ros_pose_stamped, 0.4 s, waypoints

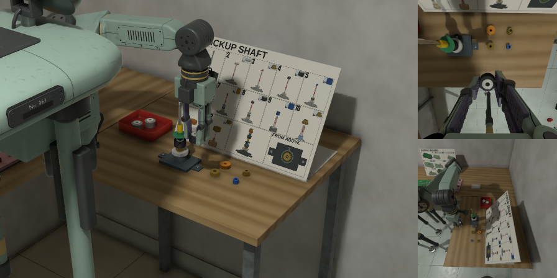R 529 -119 152, 0 -1 -100, 1 -100 1, 30. Base. Camera -683 -969 953, 73 49 -48, 56 -83 1
pose: {position: {x: 0.5285, y: -0.1187, z: 0.1520}, orientation: {x: 1.000, y: 0.005, z: 0.002, w: 0.005}}
gripper: {position: 0.0299}
base: {forward: 0.0000, left: 0.0000, turn_left: 0.000}

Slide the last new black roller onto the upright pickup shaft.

pose: {position: {x: 0.5695, y: -0.0630, z: 0.2243}, orientation: {x: 1.000, y: 0.006, z: 0.002, w: 0.003}}
gripper: {position: 0.0000}
